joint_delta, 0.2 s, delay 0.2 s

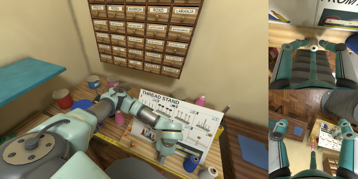R joints 155 56 -114 103 -110 149 77, 336 -339 1405, 0 0 -100, 0 100 0, 142, tips 0 -82 147, 71 41 147, -71 41 147. L joints 64 23 -95 114 -151 104 15, 370 56 890, 0 0 -100, 71 -71 0, 37, tips 0 27 146, 23 -14 146, -23 -13 147. Torso joints 492. Base. Camera 96 46 1537, 63 43 -65, 57 -82 0

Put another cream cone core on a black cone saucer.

Rm500500500 L498498500499498501505501t500500500i500501500m500500500 B500500500
